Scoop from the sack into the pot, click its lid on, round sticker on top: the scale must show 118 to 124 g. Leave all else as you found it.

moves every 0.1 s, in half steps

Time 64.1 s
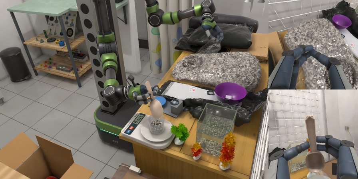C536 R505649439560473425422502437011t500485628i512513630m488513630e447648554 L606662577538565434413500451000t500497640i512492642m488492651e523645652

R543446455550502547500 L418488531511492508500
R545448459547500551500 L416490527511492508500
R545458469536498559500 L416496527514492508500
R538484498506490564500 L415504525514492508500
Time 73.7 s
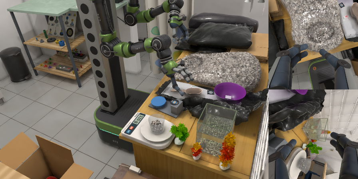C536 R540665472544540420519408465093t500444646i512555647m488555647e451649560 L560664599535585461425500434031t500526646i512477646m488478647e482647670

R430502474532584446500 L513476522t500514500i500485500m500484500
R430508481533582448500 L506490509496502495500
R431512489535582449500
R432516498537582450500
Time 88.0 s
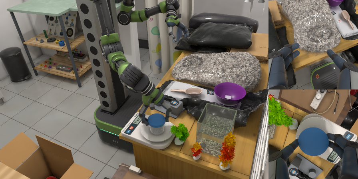C536 R505681437507598483400507498068t500456645i512541643m488541644e458640527 L558665605539574446419500441075t500547646i512455647m488455647e470644669

R498498503
R498490503
R499484502
hold
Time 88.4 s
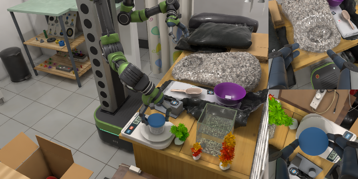C536 R505680437506599484400506498068t500456645i512541643m488542644e458641527 L558665605539574446419500441075t500547646i512455647m488455647e470644669

hold
hold
hold
L499500502
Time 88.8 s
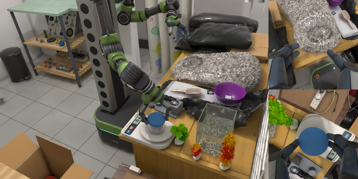C536 R505679437506599484400506498068t500456645i512541643m488542644e458640527 L558665605539574446419500441075t500547646i512455647m488455647e470644669

hold
hold
R499500504497500500500
R499502504494500498500
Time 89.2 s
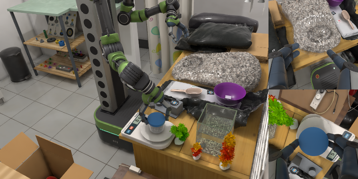C536 R505679437506598484400506498068t500456645i512541643m488542644e458640527 L558665605539574446419500441075t500547646i512455647m488455647e469644669

R501506506491500499500
R501506506491500499500
R499508504491500499500
R499504504494500498500
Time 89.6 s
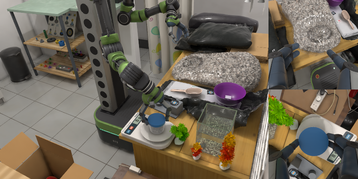C536 R505680437507598479400507498068t500456645i512541643m488542644e457642529 L558665605539574446419500441075t500547646i512455647m488455647e469644669

hold
R499502502498500499500
R499502502
hold
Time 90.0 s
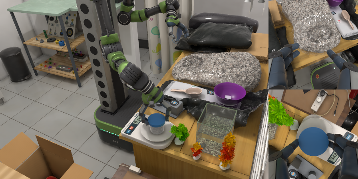C536 R505681437508597478400507498068t500456645i512541643m488542644e457642530 L558665605539574446419500441075t500547646i512455647m488455647e470644669

hold
Rt500510499i500492499m500492499
Rt500499500i500499500m500500501
Rt500499501i500501502m500501502
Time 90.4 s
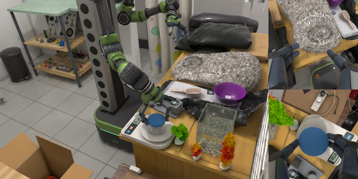C536 R505681437508597478400508498070t500455644i512542643m488542644e457642530 L558665605539574446419500441075t500547646i512455647m488455647e470644669

Rt500498501i500503503m500503502
Rt500497501i500503503m500503501
Rt500493501i500507502m500507501
Rt500495500
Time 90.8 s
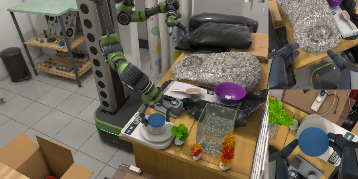C536 R505681437508597478400507498079t500451646i512547646m488546647e457642530 L558665605539574446419500441075t500547646i512455647m488455647e470644669

hold
hold
hold
R499492502
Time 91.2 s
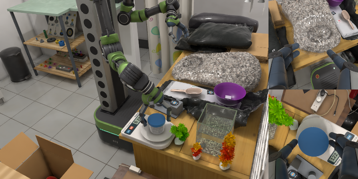C536 R505681437508597478400507498085t500448646i512551647m488550647e457642531 L558665605539574446419500441075t500547646i512455647m488455647e470644669

R499480502
R499462502
R500442503
R500436503
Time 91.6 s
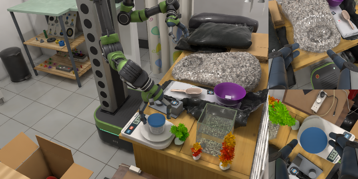C536 R505676438508597478400507498085t500448646i512551647m488550647e457642530 L558665605539574446419500441075t500547646i512455647m488455647e470644669

R500442503
R499458502
hold
hold
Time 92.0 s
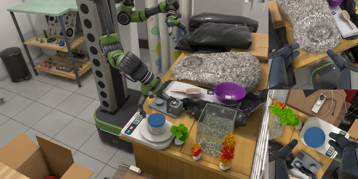C536 R505669438508597478400507498085t500448646i512551647m488550647e458641528 L558665605539574446419500441075t500547646i512455647m488455647e470644669

hold
hold
R506494512501502498500t500504500i500496500m500497500
R515490523504502498500t500512493i500488493m500489493
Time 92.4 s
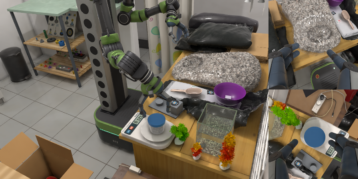C536 R506668438508597478400508498081t500450645i512548647m488548647e458641528 L558665605539574446419500441075t500547646i512455647m488455647e470644669

R532488548510506497500m500489493
R545488570514508495500t500514486i500487486m500487486
R562494592518512493500t500504499i500498500m500498500
R569506605520512493500t500508498i500495499m500495499
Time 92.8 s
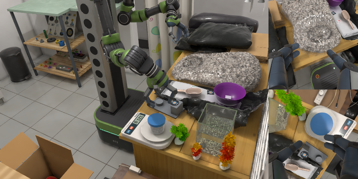C536 R514667450510598485401510504055t500464636i512536638m488536638e459643532 L558665605539574446419500441075t500547646i512455647m488455647e469644669

R573524610523512492500t500502497i500499498m500499498
R570538608523512492500t500506496i500495496m500495496
R564548599520512493500t500509496i500493497m500493497
R555552587518510493500t500498498i500502499m500502499
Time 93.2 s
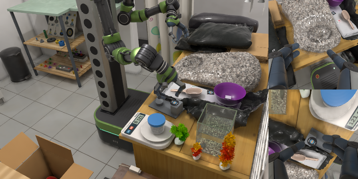C536 R525673467513599497402513512040t500472632i512530635m488530635e459645541 L558665605539574446419500441075t500547646i512455647m488455647e469644669

R542546568514508495500t500500498i500500499m500499499
R529534546510506497500t500495498i500502496m500502496
R514520525
hold
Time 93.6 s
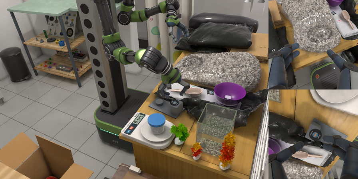C536 R530679474514599501402514516047t500468630i512531631m488531631e458646546 L558665605539574446419500441075t500547646i512455647m488455647e470644669

R501502506501500498500
hold
hold
hold
R498508499
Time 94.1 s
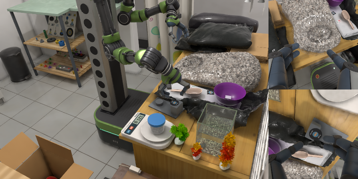C536 R530679475515599502402514516048t500467630i512532631m488532631e458646546 L558665605539574446419500441075t500547646i512455647m488455647e470644669

R498518499
R497534498
R497546498
R498544499
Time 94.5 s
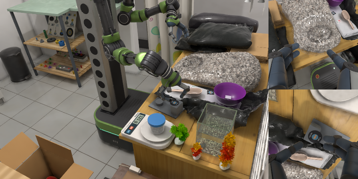C536 R530684474515599502402514516048t500467630i512532631m488532631e457647547 L558665605539574446419500441075t500547646i512455647m488455647e470644669

R498536499
R499526502
R499518502
R499510502
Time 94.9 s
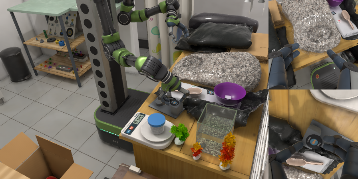C536 R530690474515599502402514516048t500467630i512532631m488532631e457647547 L558665605539574446419500441075t500547646i512455647m488455647e470644669

hold
hold
hold
hold
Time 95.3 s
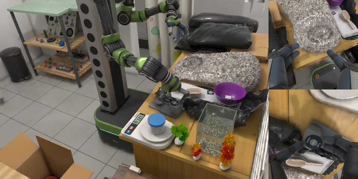C536 R530690474515599502402514516048t500467630i512532631m488532631e457647547 L558665605539574446419500441075t500547646i512455647m488455647e470644669

hold
hold
hold
Rt500506500i500493500m500494500
Rt500512500i500488500m500488500
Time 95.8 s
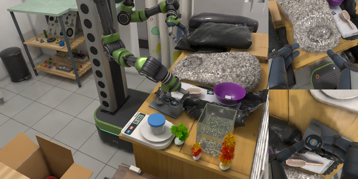C536 R530690474515599502402515516042t500470630i512528631m488529631e457647547 L558665605539574446419500441075t500547646i512455647m488455647e470644669

Rt500509500i500493500m500492500
Rt500501499i500500499m500500499
Rt500499499i500501499m500502499
Rt500499499
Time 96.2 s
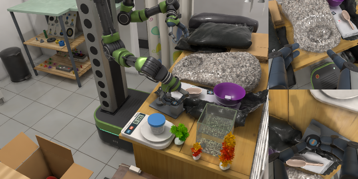C536 R530690474515599502402515516033t500475629i512525630m488525630e457647547 L558665605539574446419500441075t500547646i512455647m488455647e470644669

Rt500504499i500495499m500496499
hold
hold
hold
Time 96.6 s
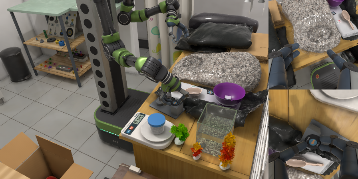C536 R530690474515599502402514516029t500477628i512524630m488522629e457647547 L558665605539574446419500441075t500547646i512455647m488455647e470644669

R499496502m500499500
R499486502
R499476502
R499464502
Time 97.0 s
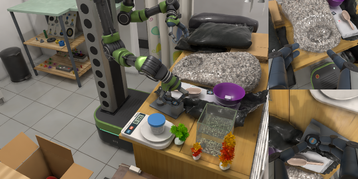C536 R530688474515599502402514516027t500478628i512523630m488521630e457647547 L558665605539574446419500441075t500547646i512455647m488455647e470644669

R499454502m500499500
R500444500t500501500
R500432500t500502500i500498500m500498500
R498424499
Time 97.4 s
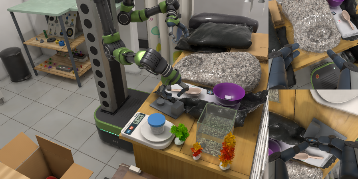C536 R530679474515599501402515516023t500480628i512520629m488520629e458646546 L558665605539574446419500441075t500547646i512455647m488455647e470644669

R491420491
R480428473499500504500t500499502i500500501m500500501
R467444451500500507500i500501501
R465466450500500507500i500501501
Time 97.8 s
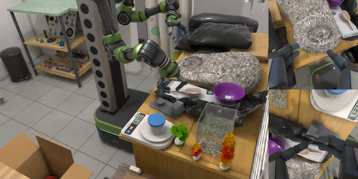C536 R527668469513599501402513516023t500479630i512520630m488520630e460645541 L558665605539574446419500441075t500547646i512455647m488455647e470644669

Ri500501501
R488494486
hold
hold
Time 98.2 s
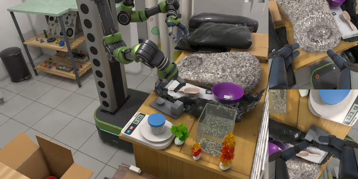C536 R525667466512599501402511516024t500479630i512520631m488520630e461644538 L558665605539574446419500441075t500547646i512455647m488455647e470644669

hold
hold
hold
hold
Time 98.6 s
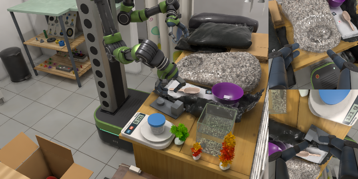C536 R525667466512599501402511516024t500479630i512520631m488520630e461644538 L558665605539574446419500441075t500547646i512455647m488455647e469644669

hold
hold
hold
hold
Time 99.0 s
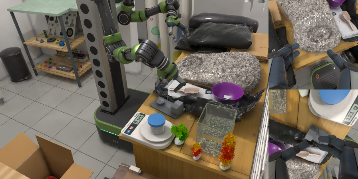C536 R525667466512599501402511516024t500479630i512520631m488520630e461644538 L558665605539574446419500441075t500547646i512455647m488455647e469644669

hold
hold
hold
hold
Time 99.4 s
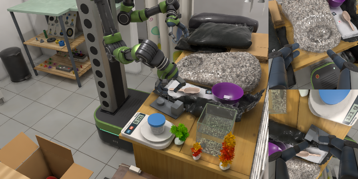C536 R525667466512599501402511516024t500479630i512520631m488520630e461644538 L558665605539574446419500441075t500547646i512455647m488455647e469644669

hold
hold
hold
hold
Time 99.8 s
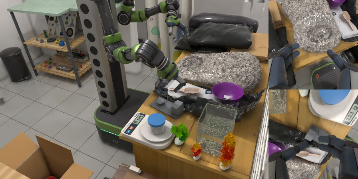C536 R525667466511599501402511516024t500479630i512520631m488520630e461644538 L558665605539574446419500441075t500547646i512455647m488455647e469644669

hold
hold
hold
hold
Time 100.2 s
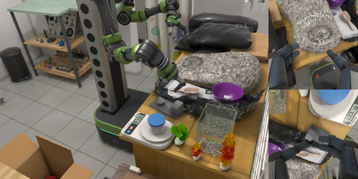C536 R525667466512599501402511516024t500479630i512520631m488520630e461644538 L558665605539574446419500441075t500547646i512455647m488455647e469644669

hold
hold
hold
R496496492500500503500t500501499i500499499
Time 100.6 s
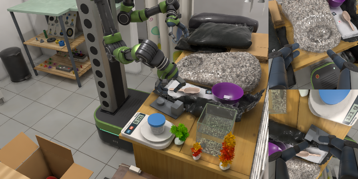C536 R525667466511599501402511516024t500479630i512520631m488520630e461644538 L558665605539574446419500441075t500547646i512455647m488455647e469644669

R493494480499500504500t500504498i500497498m500498499
R488490459499500509500t500501500i500499500m500499500
R482490443498500513500t500502500i500498500m500498500
R480490433498500516500t500502499i500498500m500498500
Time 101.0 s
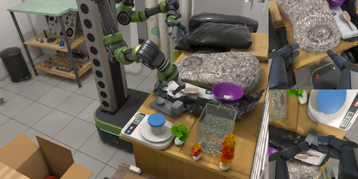C536 R522666459506600501401506516020t500481629i512518630m488518630e463642533 L558665605539574446419500441075t500547646i512455647m488455647e469644669

R478492432499500519500t500501500i500499500m500500501
R478496432500500517500t500502499i500498499m500499499
R478498435500500517500t500500501i500499500m500499500
R479502437501500516500t500502499i500498499m500498499
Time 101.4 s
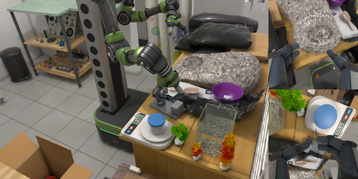C536 R519666447496600501401496516017t500483629i512517630m488517630e466637524 L558665605539574446419500441075t500547646i512455647m488455647e469644669

R481504441501500516500t500502499m500498499
R482506450502500514500t500500501i500500501m500500501
R486504462500500510500t500501500i500499500m500499500
R489502477t500498501i500501501m500501501
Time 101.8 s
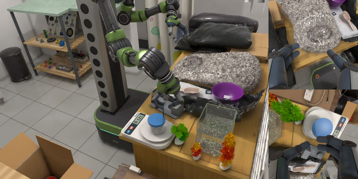C536 R516667439489599502402489516015t500484629i512516630m488516630e469633516 L558665605539574446419500441075t500547646i512455647m488455647e469644669

Rt500499501i500500501m500500501
R498498499
hold
hold
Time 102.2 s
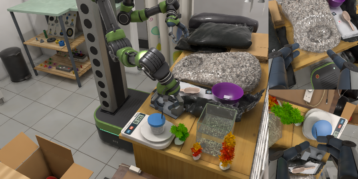C536 R516667438488599502402488516016t500483630i512516631m488516631e469632515 L558665605539574446419500441075t500547646i512455647m488455647e469644669

hold
hold
hold
hold
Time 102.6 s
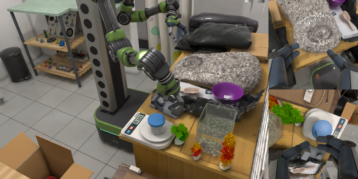C536 R516667438488599502402488516016t500483630i512516631m488516631e469632515 L558665605539574446419500441075t500547646i512455647m488455647e469644669

hold
hold
hold
hold
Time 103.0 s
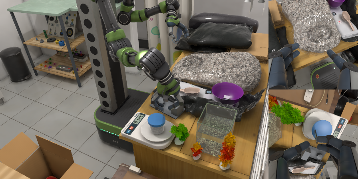C536 R516667438488599502402488516016t500483630i512516631m488516631e469632515 L558665605539574446419500441075t500547646i512455647m488455647e469644669

hold
hold
hold
hold
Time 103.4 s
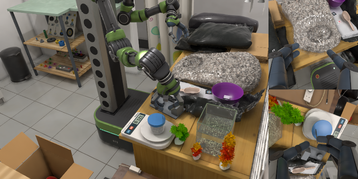C536 R516667438488599502402488516016t500483630i512516631m488516631e469632515 L558665605539574446419500441075t500547646i512455647m488455647e469644669

R496504502
R493512502
R486516502
R482516504
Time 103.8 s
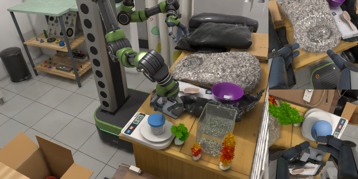C536 R514669438488599502402488516016t500483630i512516631m488516631e468632516 L558665605539574446419500441075t500547646i512455647m488455647e469644669

R476512505
R474508506
R472506507
R472506507
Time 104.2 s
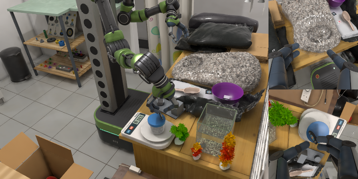C536 R510671439489599502402488516016t500483630i512516631m488516631e466634517 L558665605539574446419500441075t500547646i512455647m488455647e469644669

R472510507
R475512507
R478514503
R479518505
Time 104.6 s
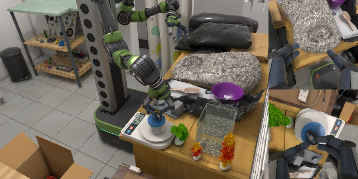C536 R506673439488599502402488516016t500483630i512516631m488516631e464635519 L558665605539574446419500441075t500547646i512455647m488455647e469644669

R482520504
R485522504
R489522505
R492522504
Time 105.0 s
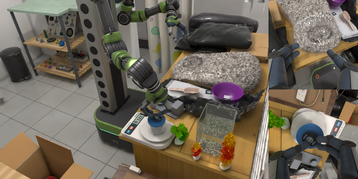C536 R504677440488599502402488516016t500483630i512516631m488516631e463636520 L558665605539574446419500441075t500547646i512455647m488455647e469644669

R492520504
R495516504
R496510502
Ri500500499
